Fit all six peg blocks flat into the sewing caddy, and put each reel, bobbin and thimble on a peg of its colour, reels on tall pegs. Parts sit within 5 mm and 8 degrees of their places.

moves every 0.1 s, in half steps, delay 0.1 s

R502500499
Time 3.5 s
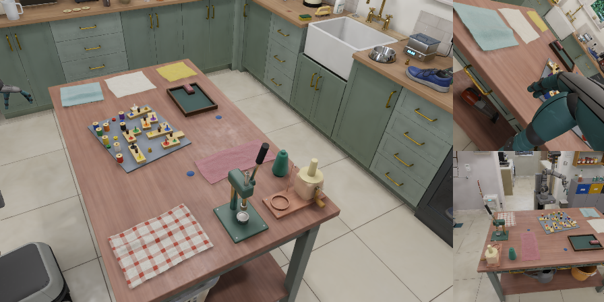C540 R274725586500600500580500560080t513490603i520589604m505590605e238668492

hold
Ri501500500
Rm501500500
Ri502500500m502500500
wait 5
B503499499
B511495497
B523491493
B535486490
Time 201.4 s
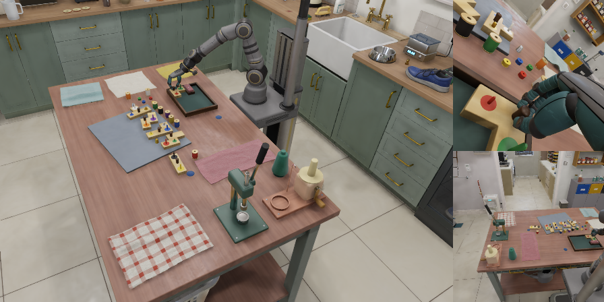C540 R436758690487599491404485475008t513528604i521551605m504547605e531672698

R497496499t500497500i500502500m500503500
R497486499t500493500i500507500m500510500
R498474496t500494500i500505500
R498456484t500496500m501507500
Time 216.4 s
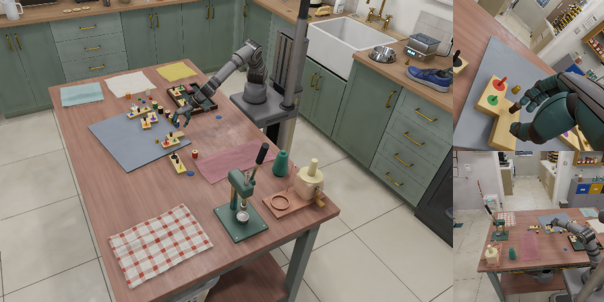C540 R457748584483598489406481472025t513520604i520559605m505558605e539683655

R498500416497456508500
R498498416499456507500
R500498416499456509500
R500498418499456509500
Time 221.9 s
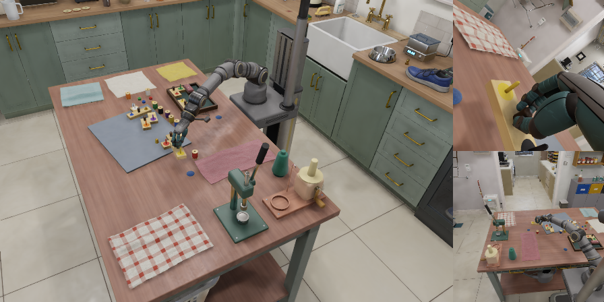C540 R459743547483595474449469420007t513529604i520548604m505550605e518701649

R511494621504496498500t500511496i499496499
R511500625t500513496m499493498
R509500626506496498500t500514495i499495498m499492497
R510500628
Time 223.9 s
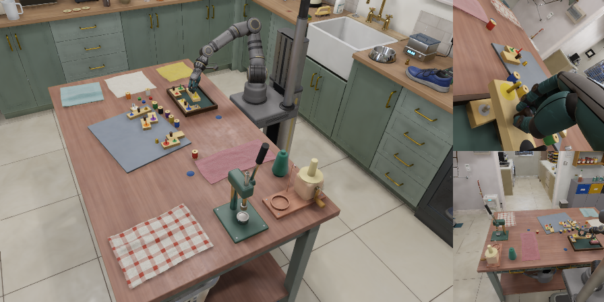C540 R467742661487597481455477414006t513529604i520547604m504549605e546685736

R505496628502496499500
R506504619
R505516606502498499500
R503532581
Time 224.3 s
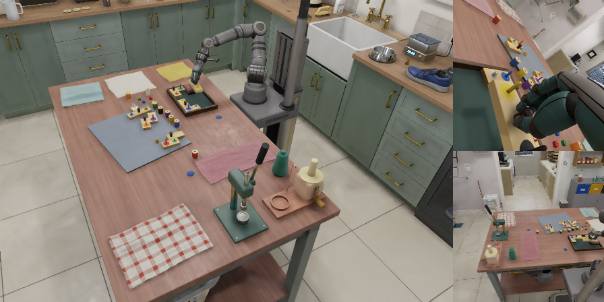C540 R469743683487598482457478413006t513529604i520547604m504549605e555693745

R500544552
R500544526502500499500
R498534510t498512496i499497499
R498518501t498509497i499498500m501493497
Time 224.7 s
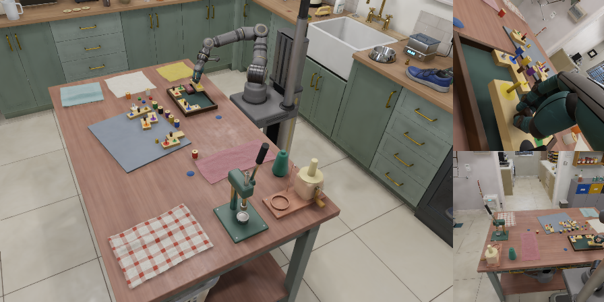C540 R469750695488598482457478412006t513529604i520547604m504549605e558698748

hold
hold
Rm500494497
hold
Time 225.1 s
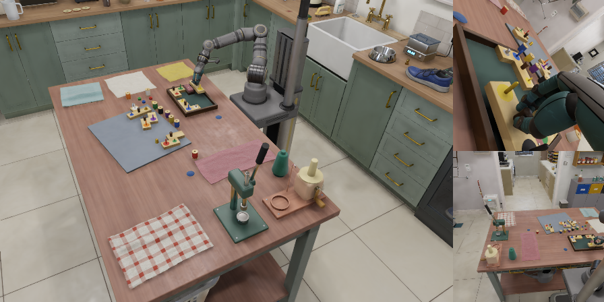C540 R469752695488598483457479412007t512529604i520547605m506549605e558699748

hold
hold
hold
R497502499
hold
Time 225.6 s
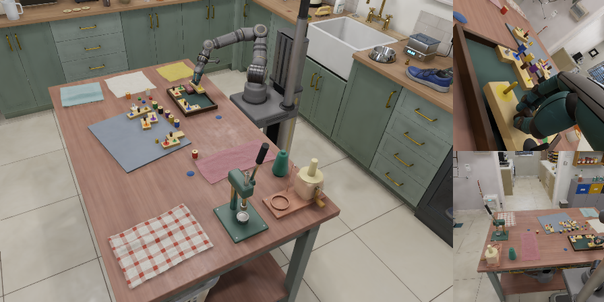C540 R469752695488598483457479412007t512529604i520547605m506550605e558699748

hold
hold
R499500498499500498500t501510497m499493497
R499500498498502496500
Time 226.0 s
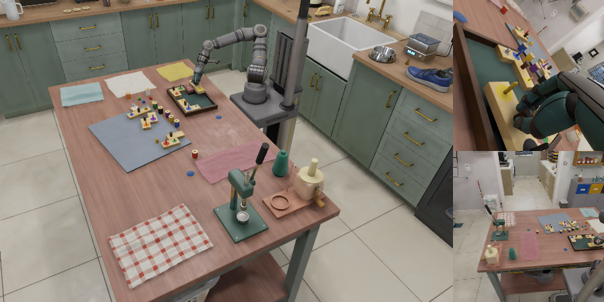C540 R469752695488598483457479412007t512529604i520547605m506550605e557699748

R497502497499506492500
R497504497498508490500
R497504497498506490500
R497504499498504494500
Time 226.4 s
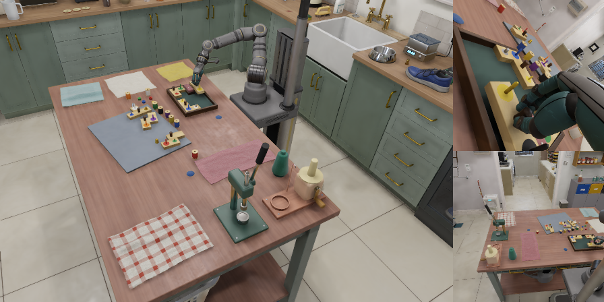C540 R469753695492598482453480414007t513529604i520547605m506550605e557698748

R497506499
R497508499
R499512498
R500512500
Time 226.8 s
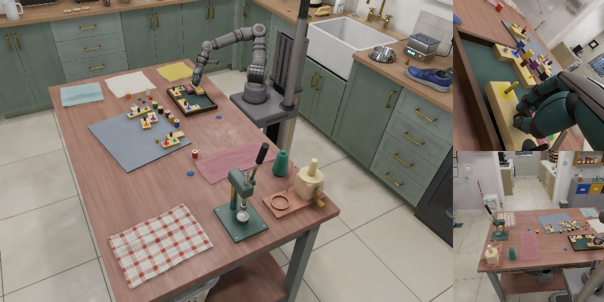C540 R469754694493598481451480415007t513529604i520547605m505550605e556698748

R498514501
R497514503t500511496i499497498
R494514502500498500500t500512496i499496498
R494514502t500514495i499495498m499493497
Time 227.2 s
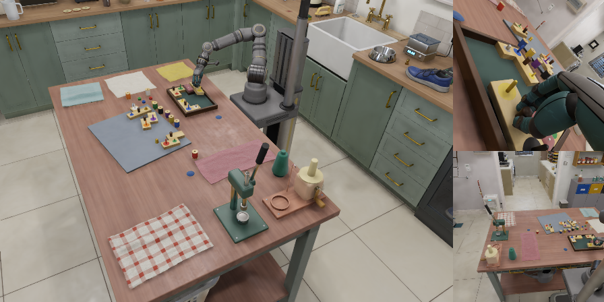C540 R469756695493598481452480415007t513529604i520547605m505549604e556699748

R497498499500500500500t500515495
R496498500
R495498498
hold
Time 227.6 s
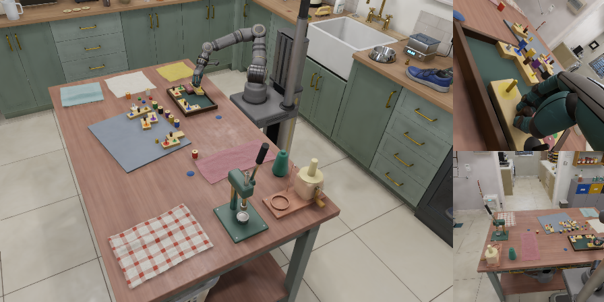C540 R469756695493598481452480415006t513529604i520547605m505548604e556699749

hold
hold
hold
R497498499
R498496501
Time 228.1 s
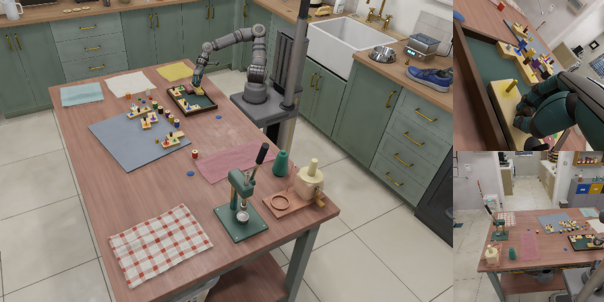C540 R469756695493598481452480415006t513529604i520547605m504548604e555699749

R498496501
R500496500t500509497i499497499m501495498
R500500500
R500506500
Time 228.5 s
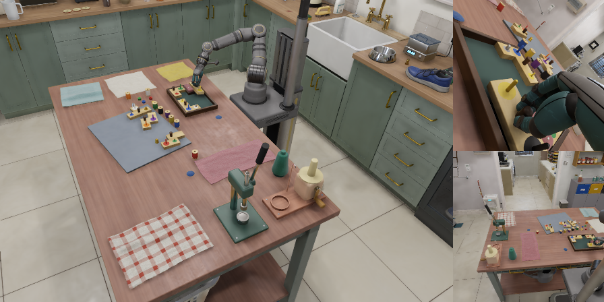C540 R469755695493598481452480415006t513530604i520548605m505549605e556699748

R499510498i499496498
R499512498
R497514499t500511496
R497500499t500514495i499496498m499494497
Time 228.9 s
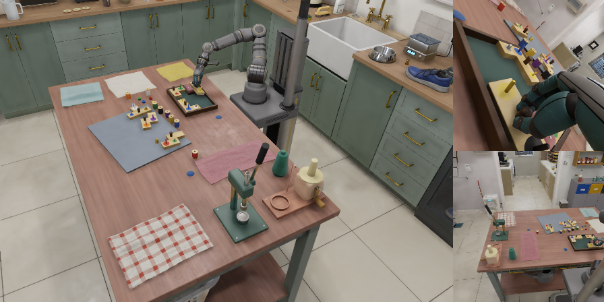C540 R470757695493598481452480415007t513528604i520547605m506548604e556699749

Rt500516494i499496499m499494498
hold
Rt501514495
hold
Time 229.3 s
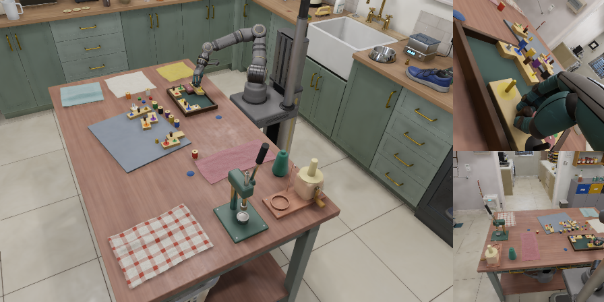C540 R469756695493598481452480415006t513529604i520548605m505549604e556699749

hold
R497496499t501514495i499494498m500492497
R497490499
R497484499
R499480498
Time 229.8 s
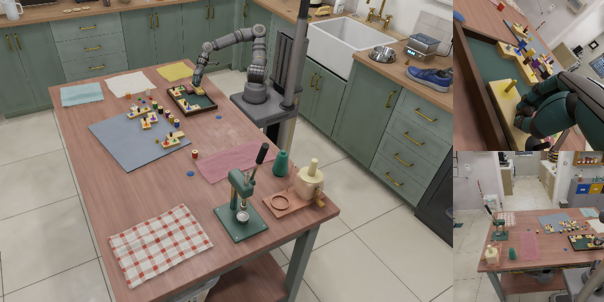C540 R469756695493598481452480415006t513530604i520548605m505549605e556699748

R499480498
R500484500
R498490501
hold
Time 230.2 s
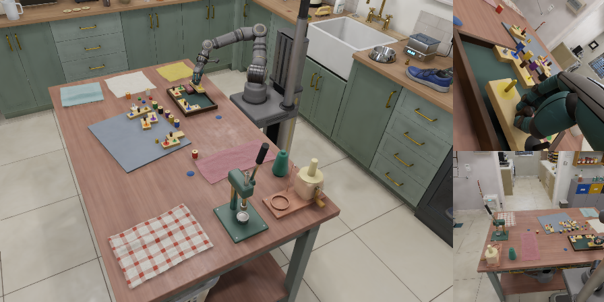C540 R469752695493598481452480415006t513530604i520548605m506549605e557698748

hold
hold
R496502495507502486500
R491504493514504477500
R490506491515506474500
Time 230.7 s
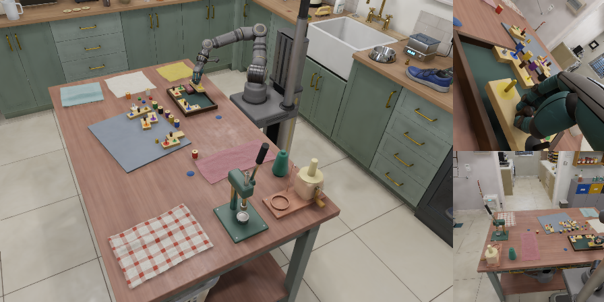C540 R469752695495598482451482415006t513530604i520548605m506549605e556697747

R493508494511504480500
R497506497506504489500
hold
hold
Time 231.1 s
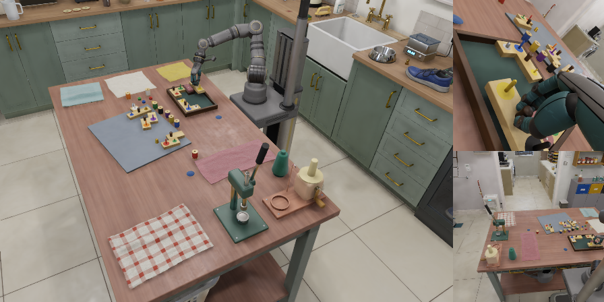C540 R469753695508599490447496415006t513530604i520548605m506549605e550691743

hold
R498502501
R498504501502500499500
R497506499
R499506498
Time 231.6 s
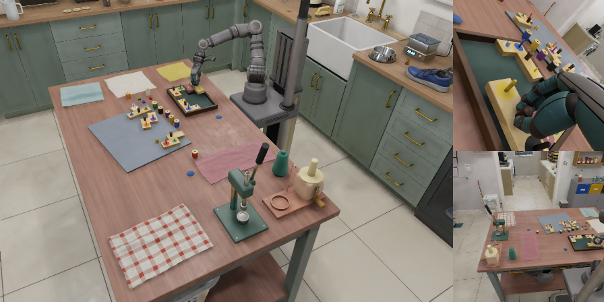C540 R468754695508599490447496415006t513530604i520548605m506549605e549691742

R499508498
R500510500
R497512499
R497514499
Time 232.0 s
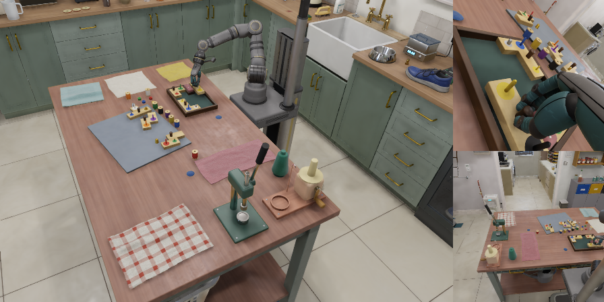C540 R469755695509599491447497415006t513529604i520548605m506549605e549691742

R496516500
R497514503500498500500
R497512503
R497510503t502513496m499492496
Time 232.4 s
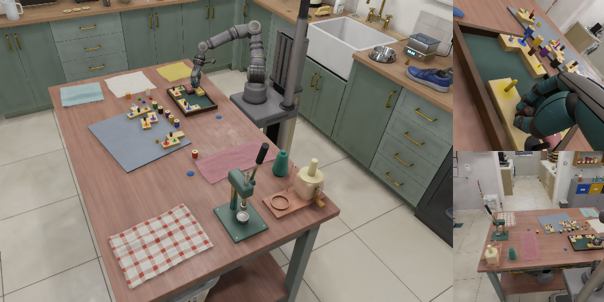C540 R468758695509599491447497415006t513529604i520547605m506549605e548691743

R498510501
R497500499
hold
hold
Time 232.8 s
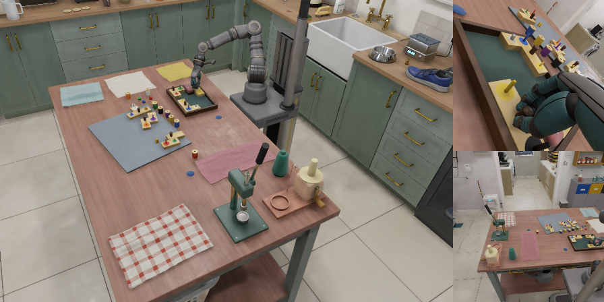C540 R468758695508599491448496415006t513529604i520547605m505548605e548692743

hold
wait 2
R500498500t501509497i499496498m500495497
R500496500t500502500i500499500m500499500
Rt500499500i500501500m500501500
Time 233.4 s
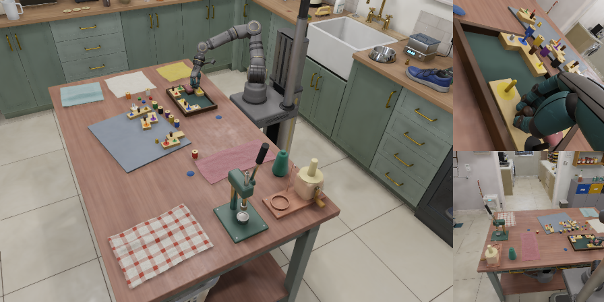C540 R468758695508599491448497415006t513529604i520547605m505548605e548692743

Rt500498500i500501500m500501500
R497498499t500498500i500502500m500502500
R497496499t500498500i500503500m500503500
R499488498t500494500i500508500m500507500
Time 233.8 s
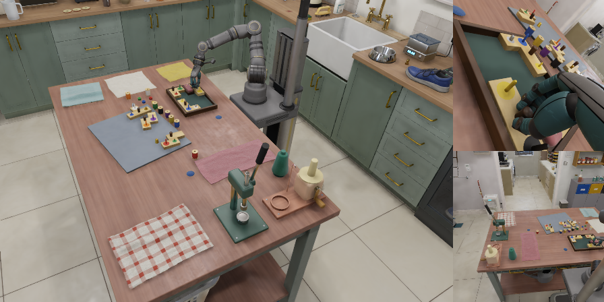C540 R468758695508599491448497415010t513527604i521549605m505550605e548692743

R498478496
R496462486t500496500
R491450469500502500500i499503500
R486456434502510499500m500501500
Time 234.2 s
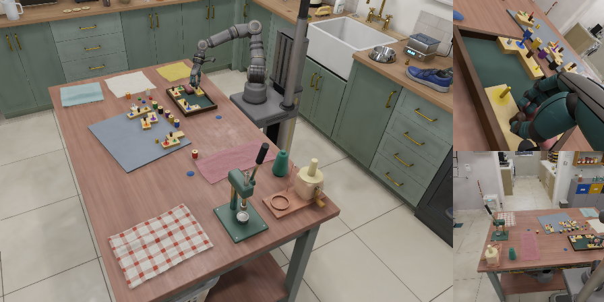C540 R468754695508599491447497415022t513521604i521556605m505557605e549691742

R480474404502518499500
R476490384503524501500
R472496380503528501500
R473498377503530501500
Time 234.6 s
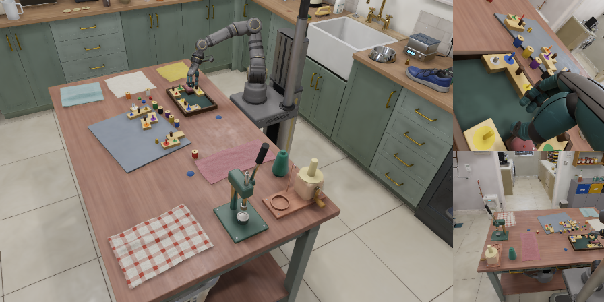C540 R465748680508599492440498420024t513521604i520558605m505558605e545683734

R473498377503532501500
R474498379505532502500
R473498381505530502500
R475498387503528503500e479478387
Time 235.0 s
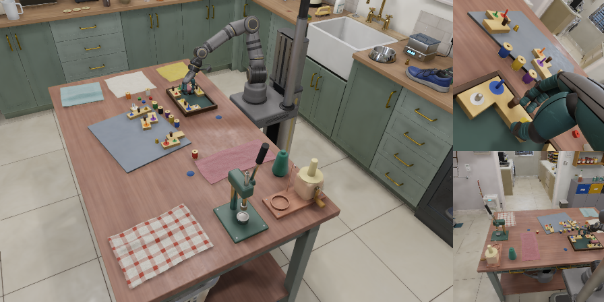C540 R460748657506600493425500433024t513521604i520558605m505558605e539674715

R475496391502528504500e473492414
R475496393502528504500e461504438
R474496390503528503500e447514446
R472498386505530502500
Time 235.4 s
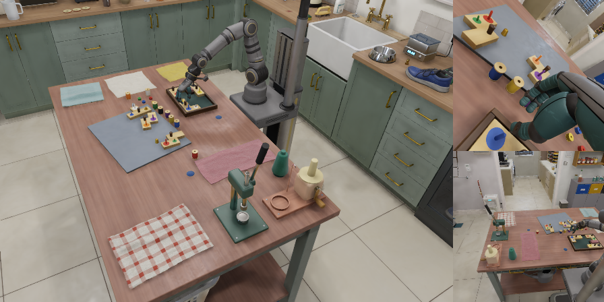C540 R456747637504600494415501448024t513521604i520558605m505558605e534671698

R471498384505532502500
R473498381503532503500
R473500381503532503500
R472500380503530503500
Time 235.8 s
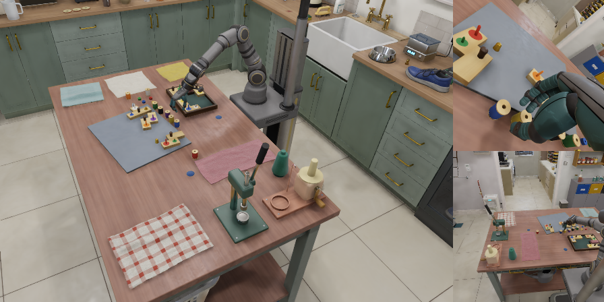C540 R452746615503600497406501465024t513521604i520558605m505558605e523676686

R470500380505530502500
R474506390505526502500
R477514403503520501500
R484522431501512502500
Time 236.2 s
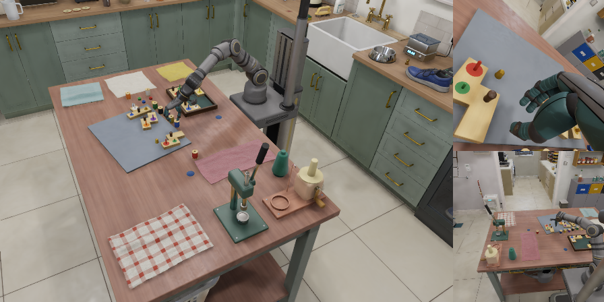C540 R447746593501600499402501483024t513521604i520558605m505558605e513689667

R490528461
R495524487
R497514499
R496504502500500500500
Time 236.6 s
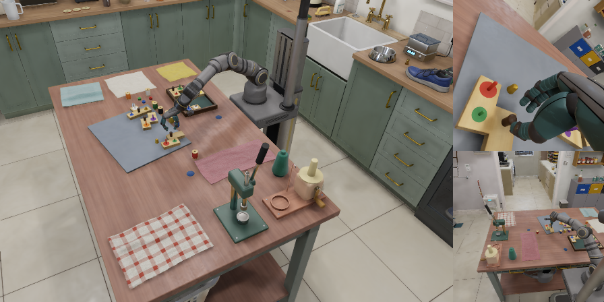C540 R445751583501600499401501488024t513521604i520558605m505558605e511699657

R499500503
hold
hold
hold
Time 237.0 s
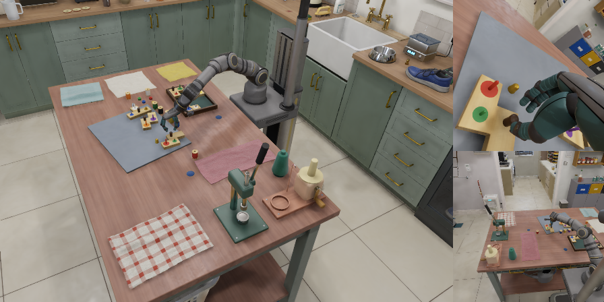C540 R445751583501600500401501488024t513521604i520558605m505558605e511699657

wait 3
R499498503
hold
hold
R499506503
R499514503
R500524504
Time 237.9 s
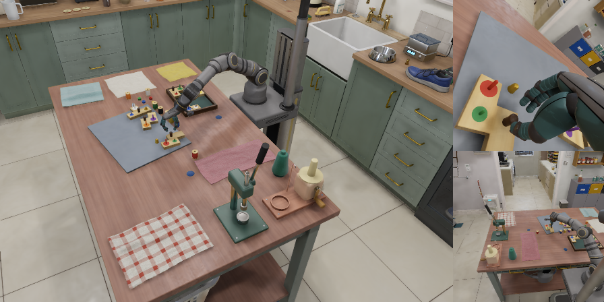C540 R445752584501600499401500488024t513521604i520558605m505558605e511699657

R499528503
R499526503501500502500
R500522500
hold
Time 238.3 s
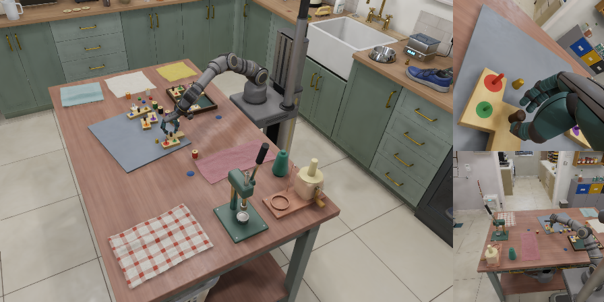C540 R445757584500600500401500488024t513521604i520558605m505558605e510699657

hold
hold
R499502503t500503500i500498500m500498500
R499504503t500505500i500496500m500496500
Rt500505500i500496500m500496500
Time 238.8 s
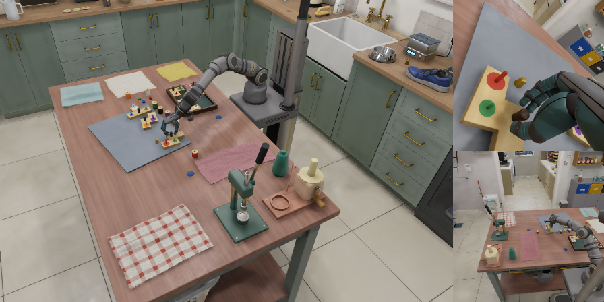C540 R445758584500600500401500488022t513522604i520557605m505557605e510700657

Rt500504500i500496500m500496500
Rt500504500i500495500m500496500
Rt500504500m500496500
Rt500503499i500499499m500499499
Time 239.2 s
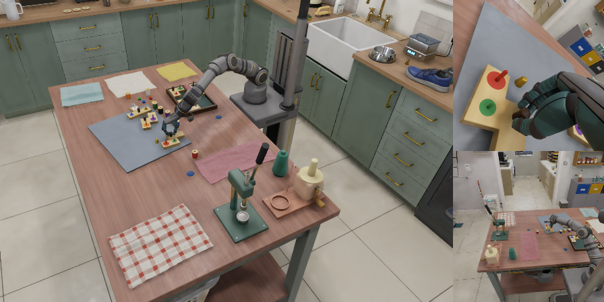C540 R445759584500600500401500488012t513527604i520552605m505552605e510700657

Rt501509497i500496498m500496498
Rt501513496i499494498m500495498
Rt501512496
Rm500495498
Rt501512496i499493498m500494498
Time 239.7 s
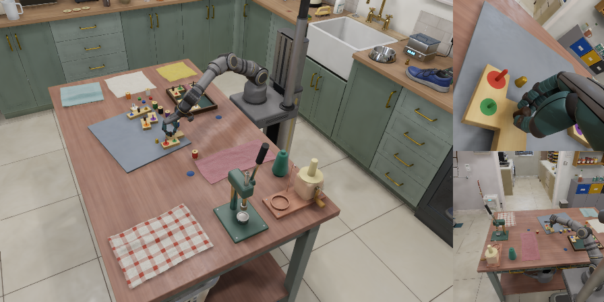C540 R445759584500600500401500488007t513530604i520551605m505550605e510700657

R501492502
R501484502
R499472503t501513495m500494497
R498464501i498493497
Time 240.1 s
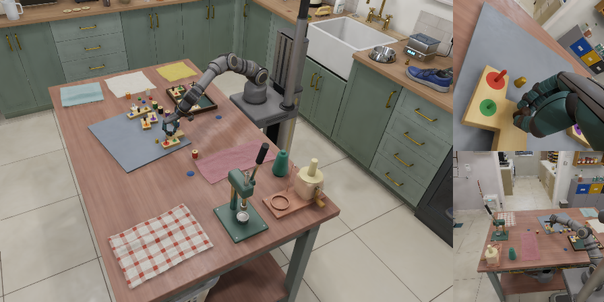C540 R445758584500600500401500488007t513530604i520550605m505550605e511699657

R498458501
R501456502
R501464502
R501474502
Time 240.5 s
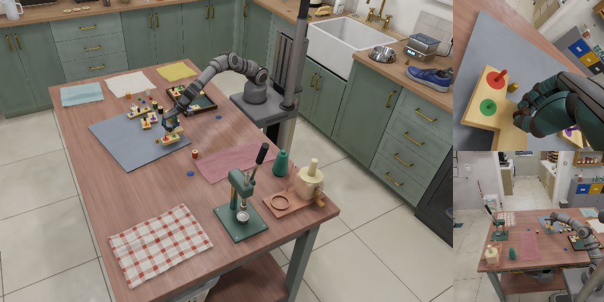C540 R445751584500600500401500488007t513530604i520550605m506550604e511698657

R500486500
R498492501
hold
hold
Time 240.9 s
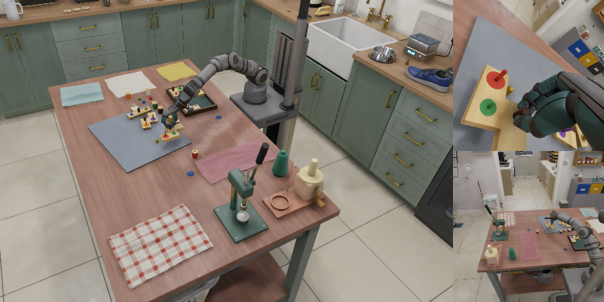C540 R445747584500600500401500488007t513530604i520550605m506550604e512698657

hold
R501490508
R504482516500498500500
R509476533499492498500
R513480553499484498500
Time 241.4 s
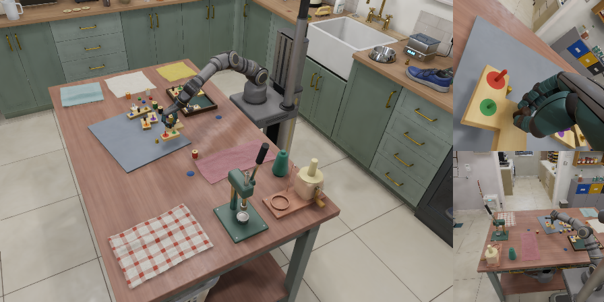C540 R445746585500600500401500488007t513530604i520550605m506550604e512697658

R516486571499472498500e512434586
R520492580500464500500
R524496583500458500500
R524498583500456500500
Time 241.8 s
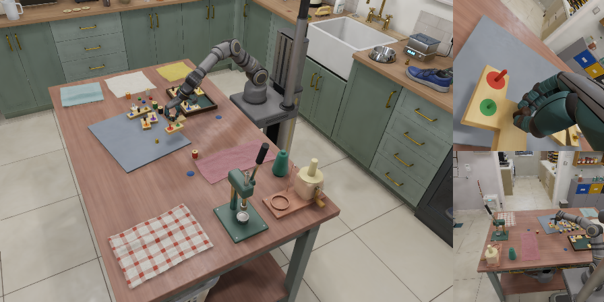C540 R448743596500600500404500473007t513530604i520550605m506550604e514685672

R523500581499456498500
R521500582499456498500
R521500582499456498500
R521500582501456497500
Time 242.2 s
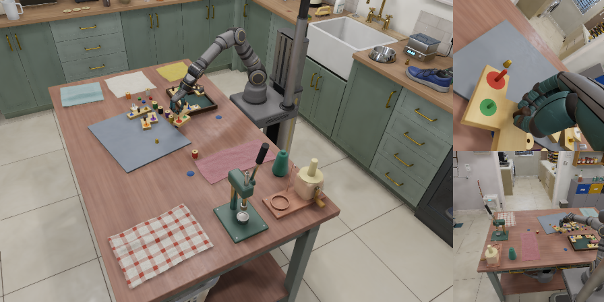C540 R452743611500600499415500447007t513530604i520550605m506550604e521677687

R521500582501456497500e513496583
R521500582499456498500e505508591
R521498582499456498500e499518598
R520496580499456498500
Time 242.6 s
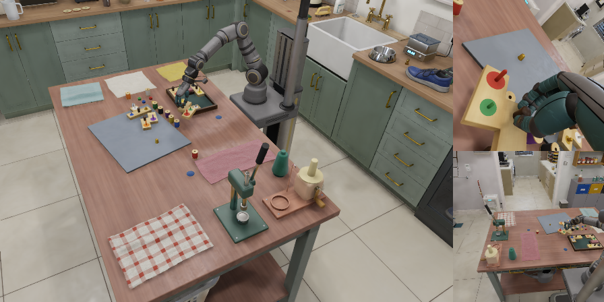C540 R456744626501600500433500426007t513530604i520550605m506550604e524675702

R520496580499456498500
R521496582499456498500
R521496582499456498500
R521496582499456498500
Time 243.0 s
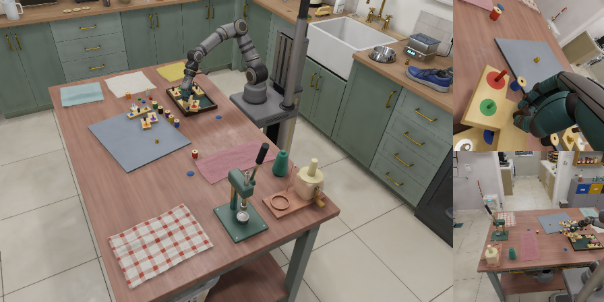C540 R460744641500600500456500410007t513530604i520550605m506550604e524681719

R521498582498456496500
R521500582498456496500
R521504582499456498500
R520510580499458498500
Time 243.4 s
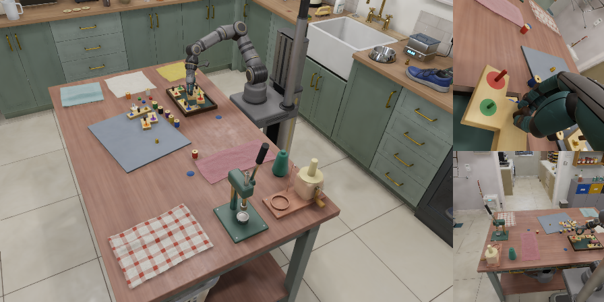C540 R465743656501600499482499402007t513530604i520550605m506550604e525690733

R518524568501466497500
R513536553501476497500
R507540532
R504534514
